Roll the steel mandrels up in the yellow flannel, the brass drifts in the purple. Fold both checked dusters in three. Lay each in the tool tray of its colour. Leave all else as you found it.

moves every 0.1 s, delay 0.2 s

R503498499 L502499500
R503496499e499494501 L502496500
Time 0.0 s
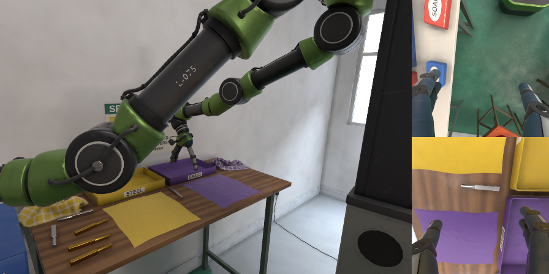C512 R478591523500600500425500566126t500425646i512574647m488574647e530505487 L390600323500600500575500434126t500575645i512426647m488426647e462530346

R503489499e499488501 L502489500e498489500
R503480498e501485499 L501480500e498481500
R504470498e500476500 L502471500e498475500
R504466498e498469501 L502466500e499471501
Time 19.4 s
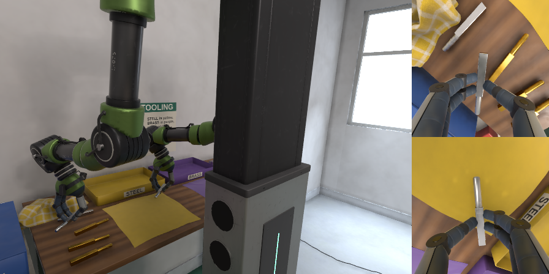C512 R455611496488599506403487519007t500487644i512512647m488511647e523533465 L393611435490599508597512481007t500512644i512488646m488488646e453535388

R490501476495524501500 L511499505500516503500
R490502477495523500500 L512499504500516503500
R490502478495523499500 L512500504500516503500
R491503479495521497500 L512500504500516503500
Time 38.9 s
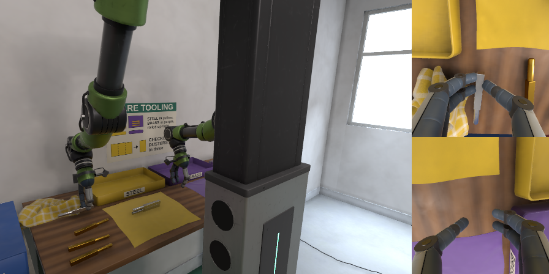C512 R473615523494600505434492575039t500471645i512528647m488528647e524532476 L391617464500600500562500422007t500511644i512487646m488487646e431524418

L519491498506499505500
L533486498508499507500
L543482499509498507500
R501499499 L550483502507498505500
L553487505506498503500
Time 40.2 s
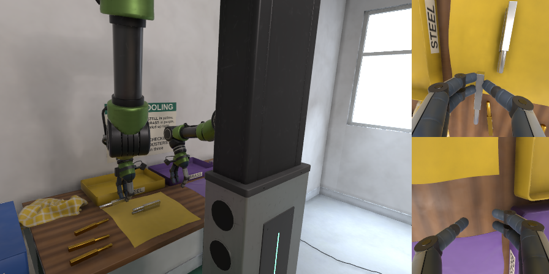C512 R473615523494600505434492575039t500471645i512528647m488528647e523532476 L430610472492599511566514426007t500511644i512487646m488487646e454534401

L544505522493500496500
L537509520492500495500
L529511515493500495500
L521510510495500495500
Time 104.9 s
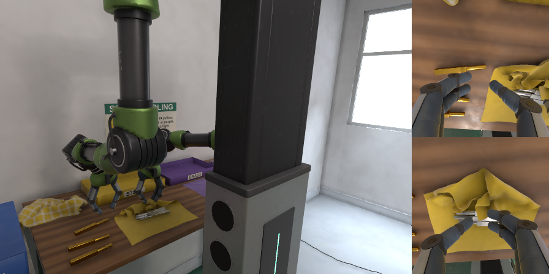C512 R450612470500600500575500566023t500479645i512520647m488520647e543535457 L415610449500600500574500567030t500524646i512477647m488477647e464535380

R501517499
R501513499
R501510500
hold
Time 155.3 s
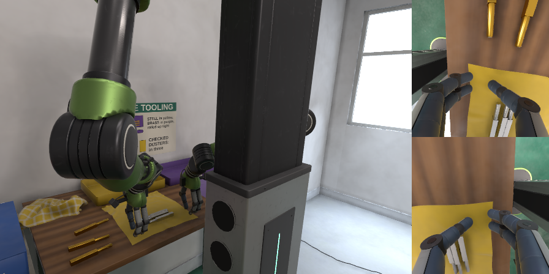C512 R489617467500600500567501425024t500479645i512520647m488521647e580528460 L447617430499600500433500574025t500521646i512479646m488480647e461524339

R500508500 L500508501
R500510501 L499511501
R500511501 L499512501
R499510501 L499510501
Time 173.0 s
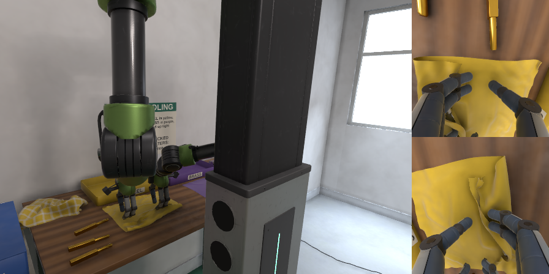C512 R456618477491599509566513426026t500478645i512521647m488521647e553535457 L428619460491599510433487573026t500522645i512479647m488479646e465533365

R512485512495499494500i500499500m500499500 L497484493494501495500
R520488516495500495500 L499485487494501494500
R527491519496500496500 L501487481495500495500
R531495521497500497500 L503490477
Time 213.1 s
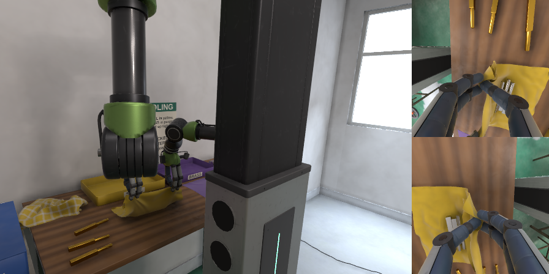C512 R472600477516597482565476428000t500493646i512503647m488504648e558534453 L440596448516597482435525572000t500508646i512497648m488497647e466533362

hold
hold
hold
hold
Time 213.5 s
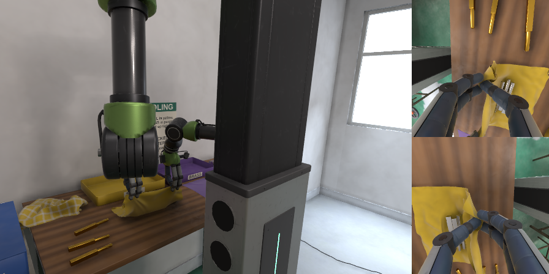C512 R472600477516597482565476428000t500493646i512503647m488504648e558534453 L440596448516597482435525572000t500508646i512497648m488497647e466533362

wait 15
R503502498502500501500 L503504496502500502500
R505506495503500503500 L506509493504500504500
R508511491505500505500 L511516488506501506500
R511516488507500506500 L514521484508501507500
R513520486508500507500 L516525482508501507500
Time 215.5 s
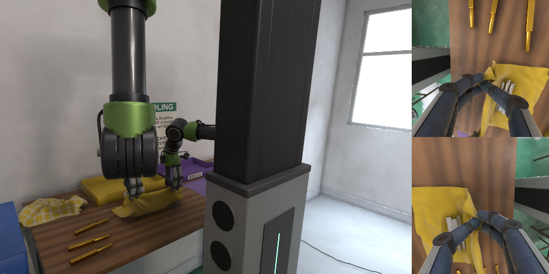C512 R473601477514598484565478427000t500493646i512503647m488504648e561533453 L441597447514598484434522572000t500508646i512497648m488497647e466532358

R514522486507500507500 L516527482508500506500
R514523486507500507500 L515528483507500506500
R514524486506500506500 L514529483506500505500
R514525487505500505500 L514529484505500505500
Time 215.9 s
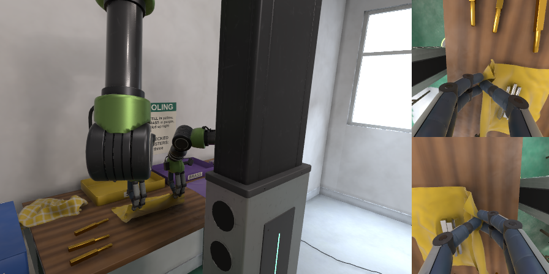C512 R476608473508599492566489426000t500493646i512503647m488504648e568532454 L445605441507599492434511574000t500508646i512497648m488497647e464529349

R513525487504499505500 L514529484504500504500
R512524489503500504500 L514527485504500503500
R510521490503500503500 L512523487503500502500
R508516493 L509518490
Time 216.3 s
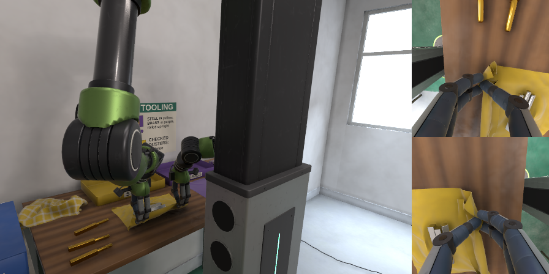C512 R480616468502600498567497426000t500493646i512503647m488504648e573530458 L450615437502600497433503574000t500508646i512497648m488497647e459527344

R506512495 L506513493501500501500
R504507497 L504508496
hold
hold
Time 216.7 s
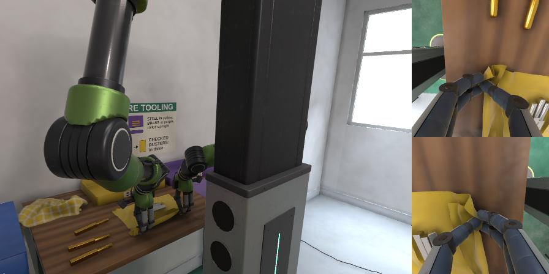C512 R483621466500600500567500425000t500493646i512503647m488504648e573530460 L452621433500600500433500574000t500508646i512497648m488497647e455526344

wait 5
Rm500478488 Lt500475485i500522488
Rt500517490i500488493m500487492 L501500499t500483490i500513492m500511493
R501500499t500499497i500505498m500504498 Lt500501497i500495498m500495498
Rt500487500i500516500m500515499 Lt500513500i500488499m500484500
Rt500484501i500518500m500517500 Lt500515501i500482500m500482501
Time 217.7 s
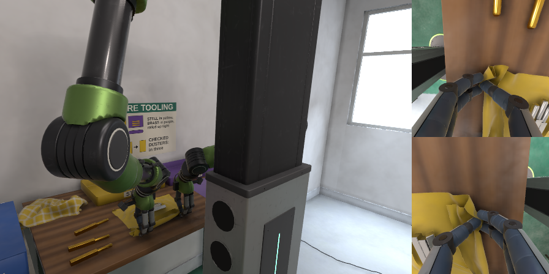C512 R483621466500600500567500425000t500493645i512504646m488505647e573530460 L453621433500600500433500574000t500508645i512496647m488496646e455526344

Rt500486501m500515500 Lt500513501m500485501
Rt500494500i500507500m500507500 Lt500505500i500492500m500493500
Rt500499500i500502500m500502500 Lm500498500
hold
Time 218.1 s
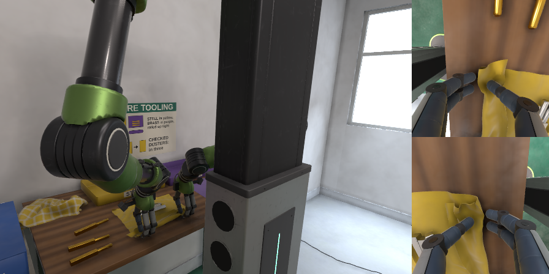C512 R483621466500600500567500425026t500477645i512521646m488521646e573530460 L453621433500600500433500574026t500522645i512479647m488479646e455526344

L501500499
R501499499
hold
R502499498 L501499499
L501499498
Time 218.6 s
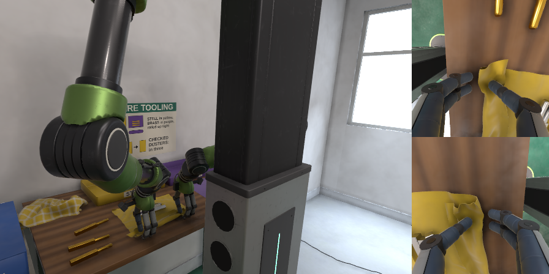C512 R483621466500600500567500425026t500478645i512521646m488521646e573530460 L453621433500600500433500574026t500522645i512479646m488479647e455526344

hold
R501500499 L501500499
hold
L501500500
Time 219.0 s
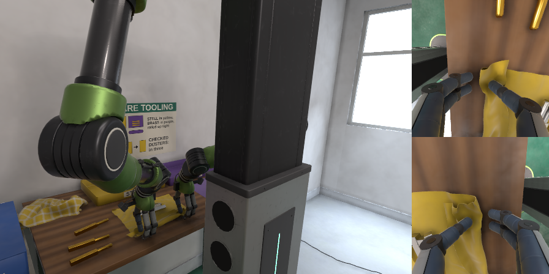C512 R484621465500600500567500425026t500478645i512521646m488521646e573530460 L453621432500600500433500574026t500522645i512479646m488479647e454526343

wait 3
R501491501 L500491499
R501482502 L498483499
R502475507 L494476499
R503475513 L488475500
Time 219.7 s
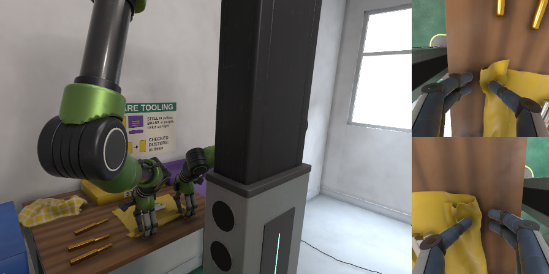C512 R484619465500600500567500425026t500478645i512521646m488521646e574530460 L453619432500600500433500574026t500522645i512479646m488479647e454526342

R505478525 L478478503
R508483535 L469482507
R509488543 L463487511
R509492545 L461491513
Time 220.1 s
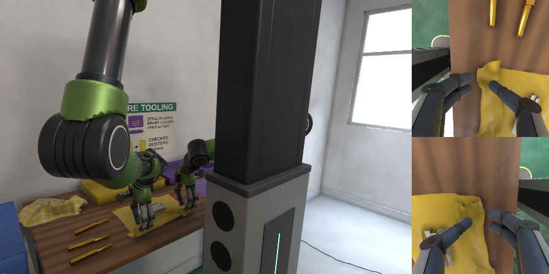C512 R485613470500600500567499425026t500478645i512521646m488521646e578528456 L449613433500600500433500574026t500522645i512479646m488479647e461525340

R508495540 L465494512
R507497532 L471497509
R504499520 L481498505
R502499510
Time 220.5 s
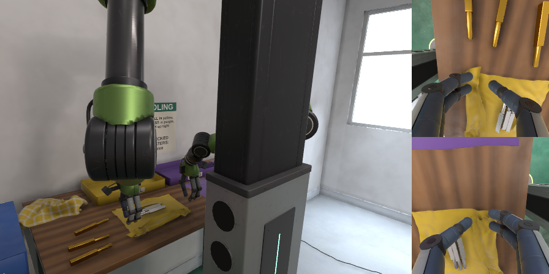C512 R488610483500600499567499425026t500478645i512521646m488521646e577528445 L437610437500600500433501574026t500522645i512479646m488479647e471527346

hold
L500500500
hold
R501500500
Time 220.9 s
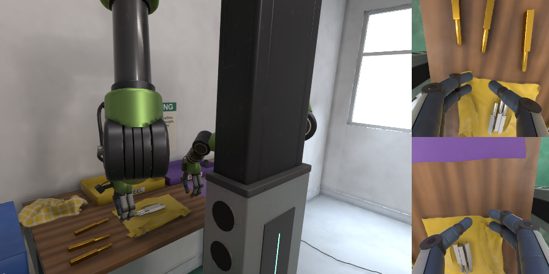C512 R489610487500600500567499425026t500478645i512521646m488521646e576528443 L434609438500600500433500574026t500522645i512479646m488479647e473527347

R497500501 L499500504
R490500503 L497500510
R479500505 L494500520
R468501508 L491501530
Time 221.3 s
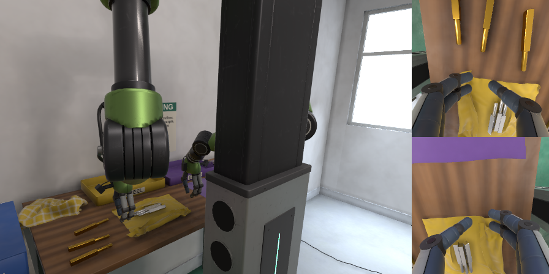C512 R488610487500600500567500425026t500478645i512521646m488521646e576528444 L434610439500600500433500574026t500522645i512479646m488479647e472528348

R461502509 L489502537
R457503510 L488502540
R457503510 L488503540
R457503509 L488504539
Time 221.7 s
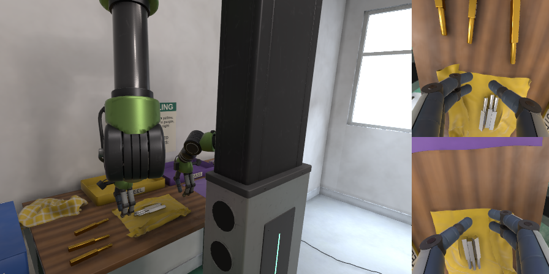C512 R477611490500600500567499425026t500478645i512521646m488521646e566532448 L431610449500600500433500574026t500522645i512479646m488479647e469531357

R458504508 L489505539
R459506507 L489506539
R458509507 L489508539
R457513507 L489513539
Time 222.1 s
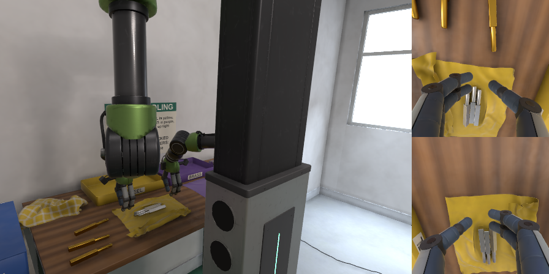C512 R463612493501600500567499425026t500478645i512521646m488521646e554535453 L427612462500600499433500574026t500522645i512479646m488479647e464534369

R462517506 L491518534
R474520504 L494521523
R487520501 L497521512
R496518499 L500518504
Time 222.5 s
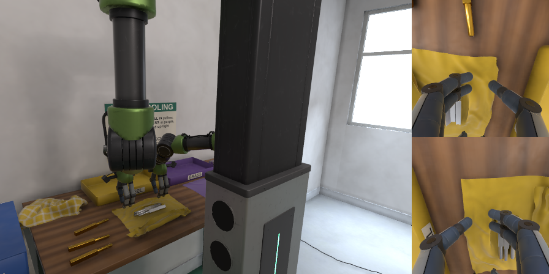C512 R451617496501600500567499425026t500478646i512521646m488521646e541535458 L424617473500600499433501574026t500522645i512479646m488479647e461535382

R499513499 L501513500
R501508499
hold
hold
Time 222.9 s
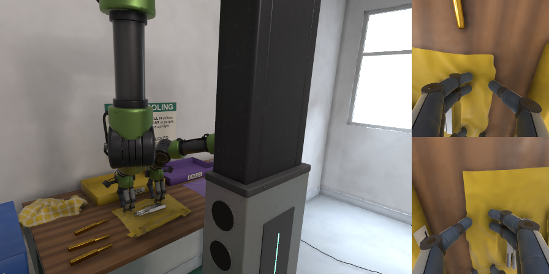C512 R450622496500600500567499425026t500478646i512521646m488521646e538535458 L424622474500600500433500574026t500522645i512479646m488479647e460535384

hold
Rt500504500i500496500m500496500 Lt500497500i500503500m500504500
Rt500505500i500495500m500495500 Lt500496500i500504500m500505500
Rt500505500 Lt500496500i500504500m500505500
Rt500505500i500495500m500495500 Lt500496500i500504500m500505500
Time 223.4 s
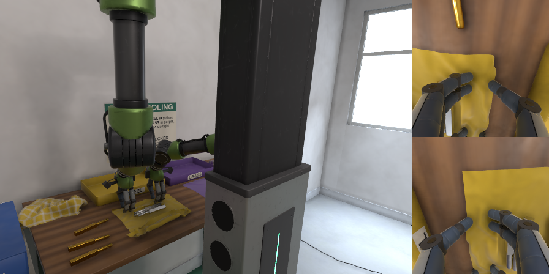C512 R450622496500600500567500425021t500481645i512519646m488519646e538535458 L424622474500600500433500574022t500520645i512481646m488481647e460535384

Rt500505500i500495500m500495500 Lt500496500i500504500m500505500
Rt500505500i500495500m500495500 Lt500496500i500504500m500505500
Rt500505500i500495500m500495500 Lt500496500i500504500m500505500
Rt500505500i500495500m500495500 Lt500496500i500504500m500505500
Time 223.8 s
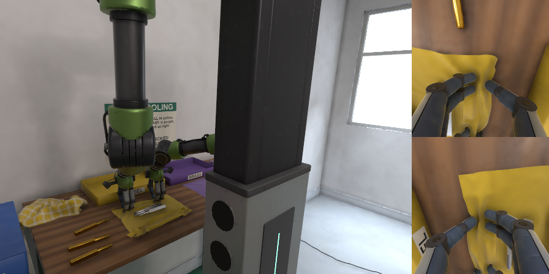C512 R450622496500600500567500425009t500487645i512513646m488513647e538535458 L424622474500600500433500574012t500515645i512486646m488487647e460535384

Rt500505500i500495500m500495500 Lt500496500i500504500m500505500
Rt500505500i500495500m500495500 Lt500496500i500504500m500505500
Rt500505500i500495500m500495500 Lt500496500i500504500m500505500
Rt500505500i500495500m500495500 Lt500496500i500505500m500505500
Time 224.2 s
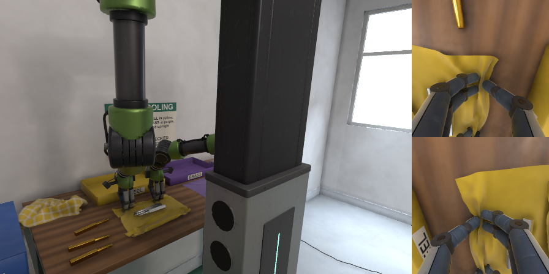C512 R450622496500600500567500425000t500493645i512508647m488508647e538535458 L424622474500600500433500574002t500511645i512490646m488492647e460535384

Rt500505500i500495500m500495500 Lt500496500i500505500m500505500
Rt500501499i500494499m500493499 Lt500496500i500505500m500505500
Rt500507496i500494497m500494497 Lt500495500i500505500
Rt500517491i500486493m500486493 Lt500498500i500501500m500503499
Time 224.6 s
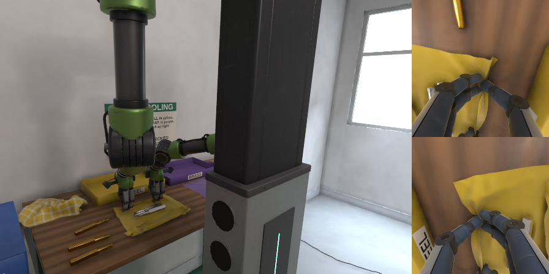C512 R450622496500600500567500425000t500494647i512506648m488506648e538535458 L424622474500600500433500574000t500508646i512495647m488496648e460535384

Rt500526485i500481489m500480489 Lt500488494i500509496m500511495
Rt500528484i500479489m500478489 Lt500479488i500517491m500518490
Lt500473483i500521488m500523487
Lt500474484
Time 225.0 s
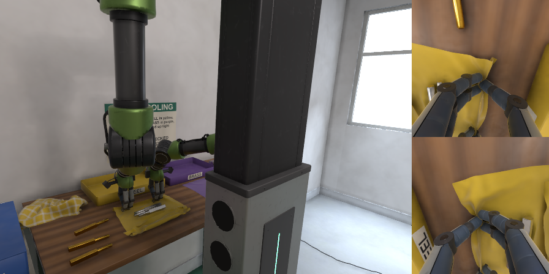C512 R450622496500600500567500425000t500495646i512505647m488506647e538535458 L424622474500600500433500574000t500507646i512496647m488496647e460535384

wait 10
R501497499501500501500 L502497499501500501500
R502493498502500502500 L503493497502500502500
R504488496504500503500 L505488495504500503500
R507485493505500505500 L507484492505500504500
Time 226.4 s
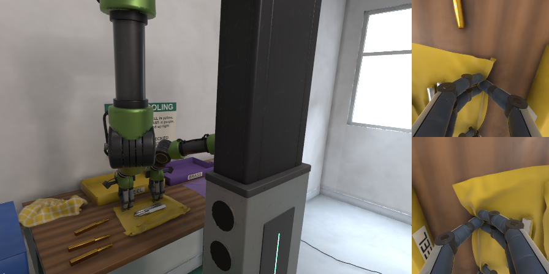C512 R450622496500600500567501425000t500495646i512505647m488506647e539535458 L424622474499600500433499574000t500506646i512496647m488496647e460535383

R509484491506500506500 L510484490506500505500
R511486489506500506500 L512485487506500506500
R512488487507500506500 L514487486506500507500
R514490485506500506500 L514489485506500506500
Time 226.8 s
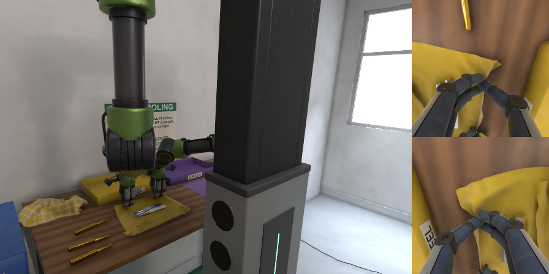C512 R452617493493600507566510426000t500495646i512505647m488506647e546535456 L427616471494600507433490574000t500506646i512496647m488496647e462535376

R515493484505500505500 L515493484505500505500
R515497484 L515497483504500503500
R515502484 L516501483
R515505484 L516505483
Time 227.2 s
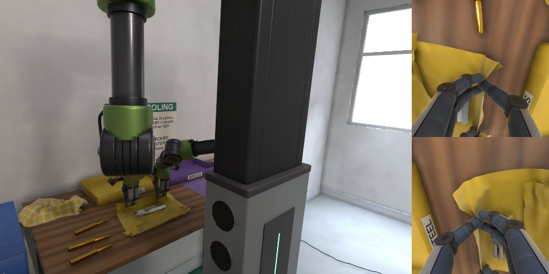C512 R456615489489599512566517426000t500495646i512505647m488506647e554535455 L431614467489599512434483573000t500506646i512496647m488496647e463534367

R513507486 L514506485500500500500
R512508488499500499500 L512508487499500499500
R508507491498500498500 L509507491497500498500
R506505494496500496500 L507506494496500496500
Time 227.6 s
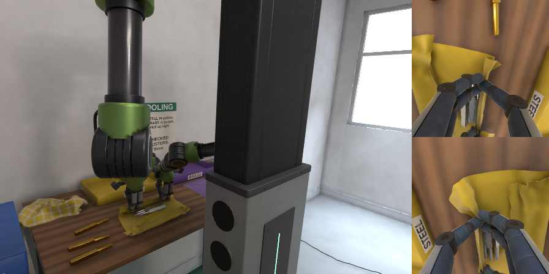C512 R460617484489599512566517426000t500495646i512505647m488506647e558534455 L435616461489599513434483573000t500506646i512496647m488496647e462533362

R503504496496500496500 L504504496496500496500
R502503498496500497500 L502503498497500496500
L501502499498500498500
hold
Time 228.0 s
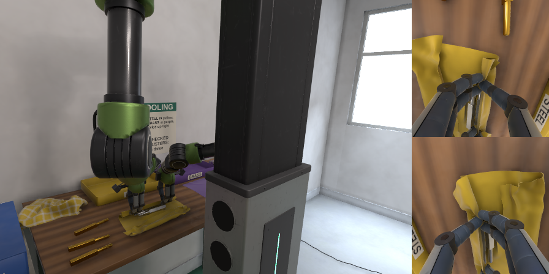C512 R462618483492599509566512426000t500495646i512505647m488506647e557534455 L437618460492599509433488574000t500506646i512496647m488496647e462533362

hold
hold
hold
hold
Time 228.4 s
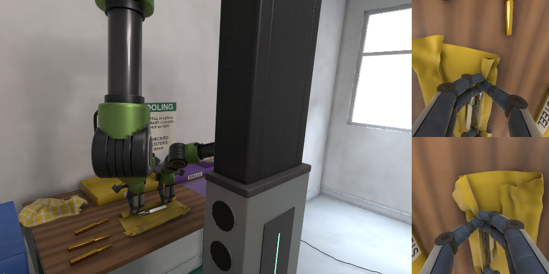C512 R462618483493599507566510426000t500495646i512505647m488506647e557534455 L437618460493599508433489574000t500506646i512496647m488496647e463533363

hold
hold
hold
hold
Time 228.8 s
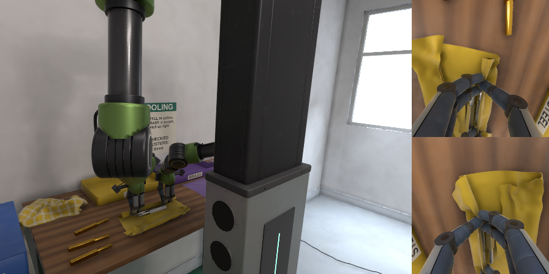C512 R462618483493599507566510426000t500495646i512505647m488506647e557534455 L437618460493599508433489574000t500506646i512496647m488496647e463533363

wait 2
R500498501498500498500t500525484i500480489m500480489 L499499500498500498500t500476486i500519490m500521489
R499497502496500496500t500512491i500492494m500491494 L498499502496500496500t500488492i500508495m500509494
R497496504494500493500t500492498i500509499m500508498 L496498504493500494500t500507498i500490499m500490499
R496496504492500492500t500485499i500513499m500517499 L496497504492500493500t500516500i500481500m500485500
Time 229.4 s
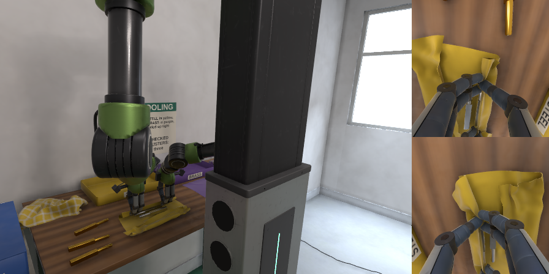C512 R462618483494600506566509426000t500495646i512505647m488506647e556534455 L437618460494600507433491574000t500506646i512496647m488496647e463533364

R495497505492500492500t500479501i500520501m500520501 L496498505492500492500t500520501i500479501m500479500
R495498505492500493500t500485501i500515501m500513501 L496498505492500493500t500514502i500486501
R496500504494500494500t500493501i500508501 L496499504493500494500t500506500i500495500m500492500
R497500504495500495500m500501500 L497499504495500495500t500501500
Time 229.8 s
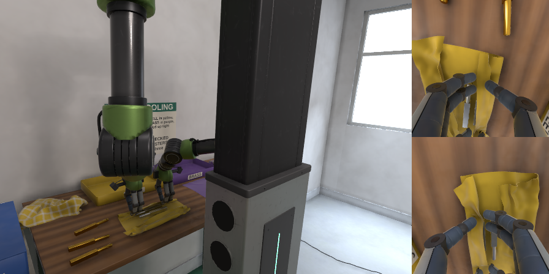C512 R460617484502600498566498425025t500478645i512519646m488522646e551535455 L435617461501600498433502574026t500523645i512478647m488481646e463534370

R498501502 L498500502497500496500
L499501501498500498500
hold
hold
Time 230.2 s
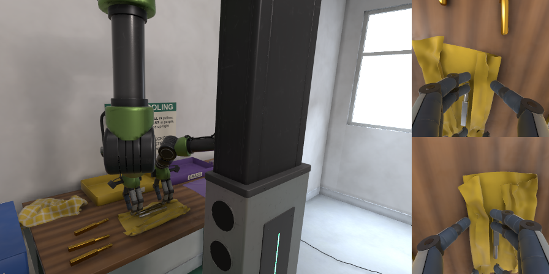C512 R459618485507600493566490426032t500475645i512524647m488524646e547535456 L434617463507600493433510574033t500525645i512476647m488476647e462535374

hold
R503500497 L503499497
R506500494 L506499495
R510500490 L510499490
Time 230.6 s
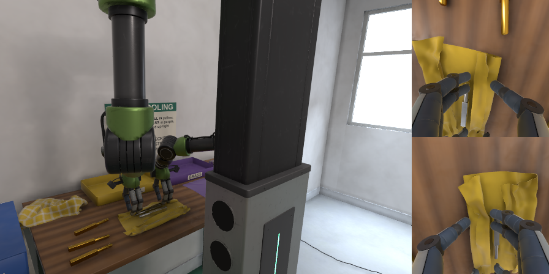C512 R459618485507599493566490426032t500475646i512524647m488524646e547535456 L434618462507599492433511574033t500525645i512476647m488476647e462535374

R513499487 L513500487
R515499485 L515500484
R515499484 L515500484
R515500483 L515500483
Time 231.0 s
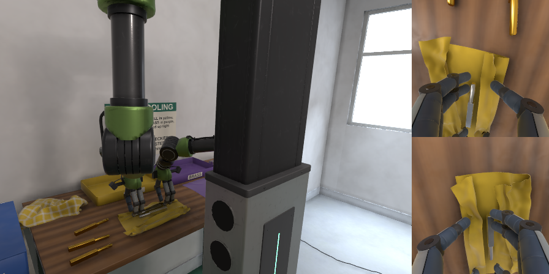C512 R463618482507600493566490426032t500475646i512524647m488524646e551535455 L438618459507599492433510574033t500525645i512476646m488476647e463534370

R515500484 L515500484
R514500485 L514499485
R512499487 L512499487
R510500490 L510499490
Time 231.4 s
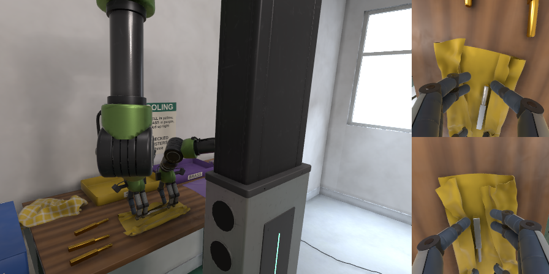C512 R467618477507600493566490426032t500475646i512524647m488524646e556534455 L442618454507599492433510574033t500525645i512476647m488476647e463533365

R508500492499500500500 L507500492
hold
L502500497
hold
